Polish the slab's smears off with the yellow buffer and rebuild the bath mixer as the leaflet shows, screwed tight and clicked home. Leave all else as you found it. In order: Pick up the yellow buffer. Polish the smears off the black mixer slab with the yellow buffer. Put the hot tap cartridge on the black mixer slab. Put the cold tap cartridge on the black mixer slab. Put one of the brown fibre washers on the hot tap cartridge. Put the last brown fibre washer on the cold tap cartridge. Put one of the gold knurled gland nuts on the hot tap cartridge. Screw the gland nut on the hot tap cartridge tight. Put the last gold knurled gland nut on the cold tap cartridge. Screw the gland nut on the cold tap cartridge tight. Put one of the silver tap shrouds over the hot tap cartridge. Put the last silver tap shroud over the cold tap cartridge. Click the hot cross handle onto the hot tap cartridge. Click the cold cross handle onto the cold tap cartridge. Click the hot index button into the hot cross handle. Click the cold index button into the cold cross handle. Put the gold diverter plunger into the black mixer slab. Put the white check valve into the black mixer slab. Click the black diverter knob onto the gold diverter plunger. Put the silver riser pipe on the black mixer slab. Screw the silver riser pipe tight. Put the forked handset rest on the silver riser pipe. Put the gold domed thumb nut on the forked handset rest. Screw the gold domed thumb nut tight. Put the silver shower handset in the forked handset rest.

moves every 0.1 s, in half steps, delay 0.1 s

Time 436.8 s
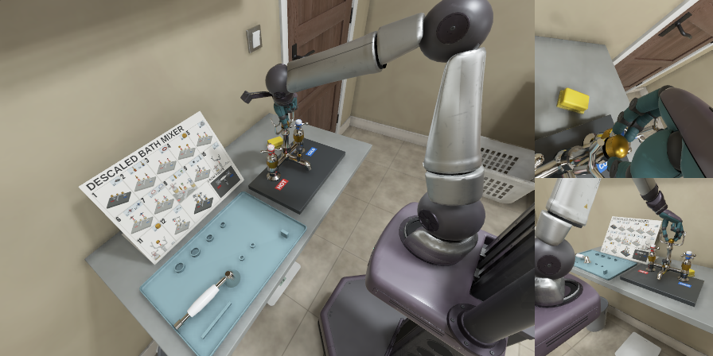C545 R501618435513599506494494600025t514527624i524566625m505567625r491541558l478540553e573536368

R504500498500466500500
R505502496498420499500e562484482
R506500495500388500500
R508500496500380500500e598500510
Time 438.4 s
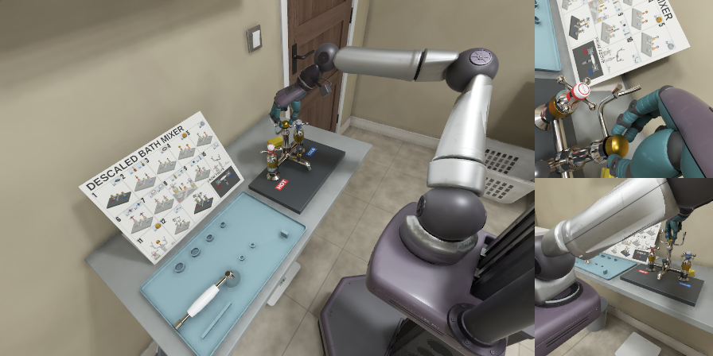C545 R502618435492599513402494481019t515530624i524563625m506565624r490540563l479539558e614570402

R498498496501528498500t501511497i499491498m500497499l501500498
R496498495501566498500t501512497r500500497l500500498
R496498495501598498500t501513497m500496499l500500498
R496500495500612500500r500501497l500500498e415336355
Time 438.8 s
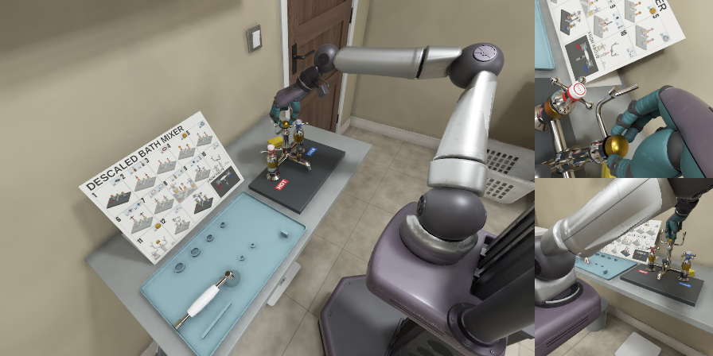C545 R502618435495599514400495495019t514530624i525562626m506565624r490540561l479539555e613563398

R496500495500616500500t504515496i498491497m500496499l500501498
R497500498502616501500t505518495i498491497m499495498r500501498l500501498e359384352
R498498499502618501500t506519494i498490497m499494498r500501498
R498496499503620502500t507519494l500501499e383464429
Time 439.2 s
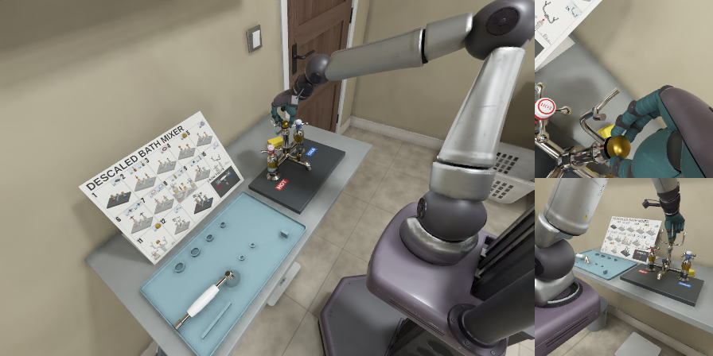C545 R502619435505599513418497557017t512530624i524561625m506564624r490541558l479540553e595538374

R499496502502630501500r499501499l500501499
R499496502503622500500t504511497i498494498m500496499r500501500
R498496499504584498500t500502500i499498500m500499500r500500501l500499500
R500496497504542498500t499498500i500501500m500502500
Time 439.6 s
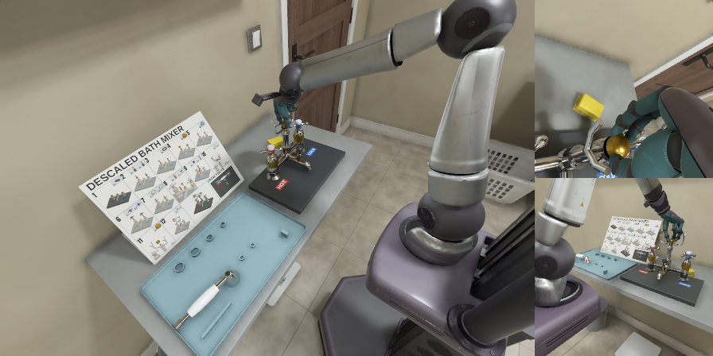C545 R501619435512599507476496597018t513531624i525562626m505564624r490542556l478541551e577534366

Rt499496500i500503500m500504500r500499500
Ri500503499m500503499
hold
Rm500498500
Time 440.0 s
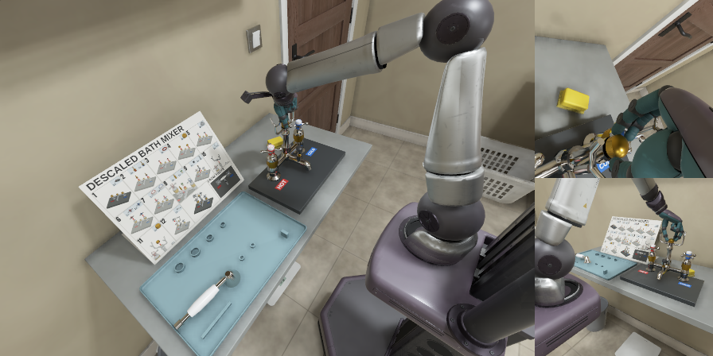C545 R501618435513599506494494600025t511527624i524565626m505568624r490541557l478540552e573535367

Rm500497500
R503500500500482500500i500501500r500500501l501500501
R504500498498438499500t501499500i500503500m500499500r500500502e548488487
R505500496498400499500i500502500l501500502
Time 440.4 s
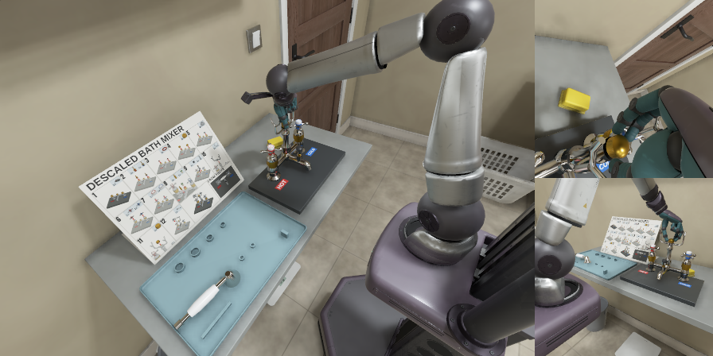C545 R501618435513599507489495599025t511526624i524566625m505567624r490541557l478540552e573535367

R506500495499382502500
R505500496500382503500l500500501e602510531
R503500500500384503500
R504498501500386503500e641586625
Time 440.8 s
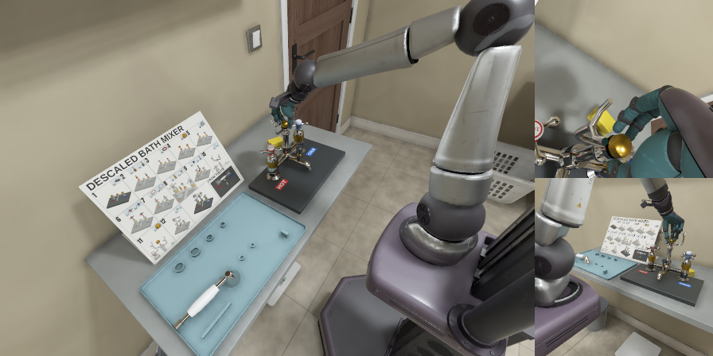C545 R501619434508599512430497572027t512526624i524568625m505567625r490541559l479540554e586534366

R506492502502384504500t503505500i499495500m501501500r500499507l500499506
R509490505502382504500m501502501
R509490505499382504500i499495500
R508496503499410504500t500499500i500495500
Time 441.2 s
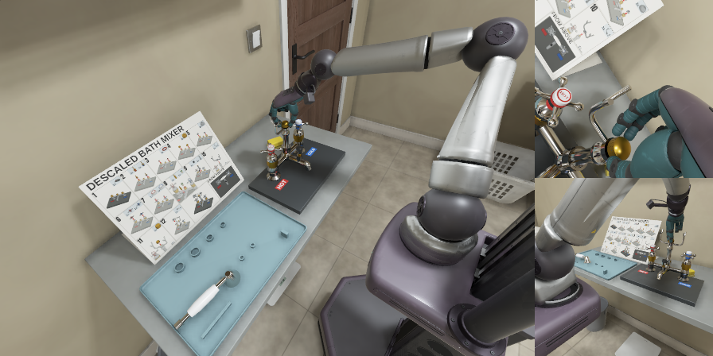C545 R502618435498599515401496512023t515528624i524564625m506568625r490540565l478539559e608551388

R503500500499448502500i500498500
Rt500507499i500497499m500497499
Rt501515496i499493497m500493497r500500498l501500497
R501500498t502521493i498490496m499490496r500500497
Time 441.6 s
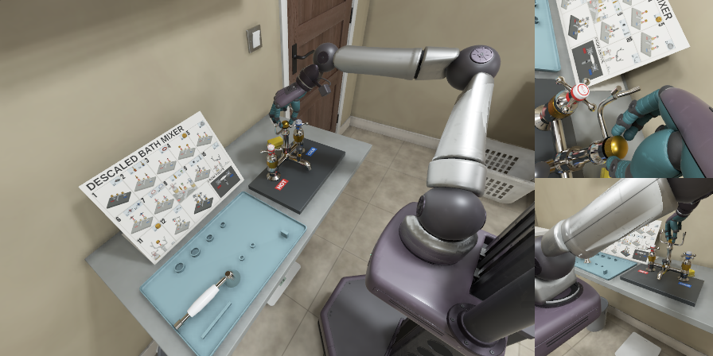C545 R502618435492599513402495482022t515528624i524563626m506567625r490540566l478539559e613568401

Rt502515496i498492498m500495499
Rt502512497m500497500r500500497l501501497
R500498497500514500500r500500497
R498500496500550500500m500497499l500500498
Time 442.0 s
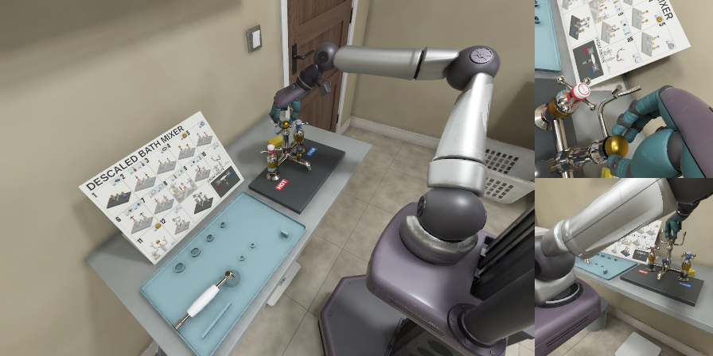C545 R502618435492599513402495482019t515530624i523563626m506564624r491540562l479540555e613568401

R498500496500586500500t502514496i499492497r500500497l500500498e471376404
R496502495501608498500t502513496l500500498
R496502495500616500500r499501497l500501498
R495502496502616501500t503514496e362370345
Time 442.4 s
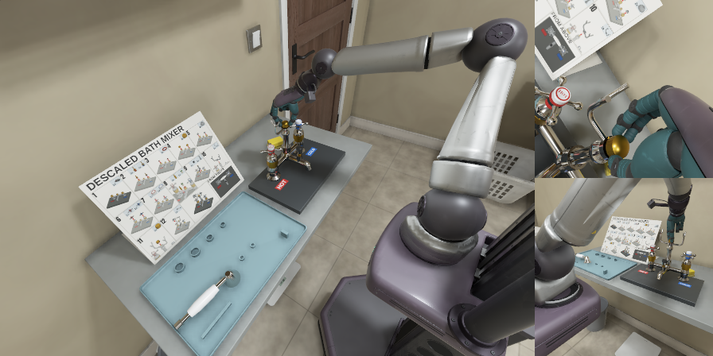C545 R502619435500599514404496529019t513529624i524562625m506564624r491540558l479540553e609552388

R497498498502614501500t505516495m500496498l500501499
R497496500503614502500t506519494i499492498m499494497r500501499l500501499
R499496502502622501500m499493497e392484459
R499496502503630500500t505515496i499493498m500494498
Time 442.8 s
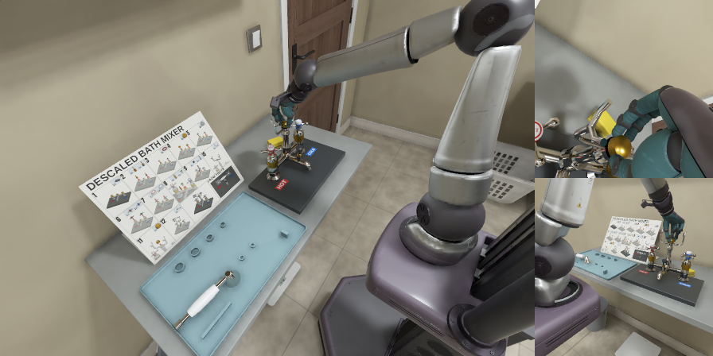C545 R501619435509599511443496582018t513531623i524562625m506565624r490541557l478541551e586534366

R499496502503604500500t501506499i499496499m500497499
R500496500504562498500t499499500i499500500m500501500r500499500
Rt499497500i500502500m500503500
hold
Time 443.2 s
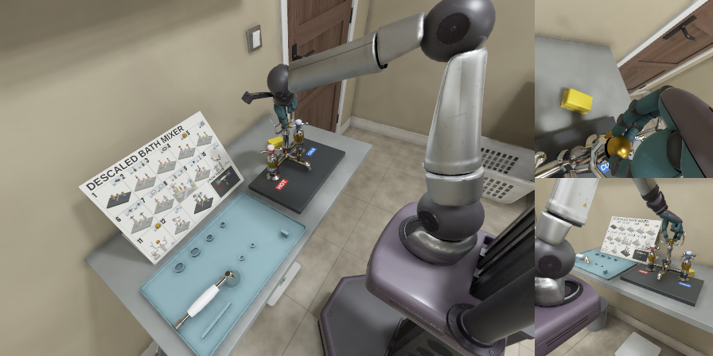C545 R501618435513599506493495600021t513529624i524563625m506567625r490541557l478542551e573535366

hold
R501500498500498500500m500498500
R501500498500462500500m500498500
R504500498498416499500e562484482
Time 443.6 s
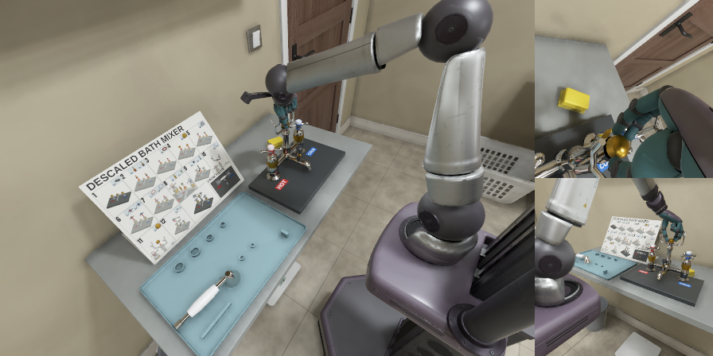C545 R501618435513599506493495600024t513528624i524565625m506567624r490540557l478542551e572535366

R506500495498388499500
R508500496500382500500e595498511
R505500496500386503500e606522549
R503500500500388503500
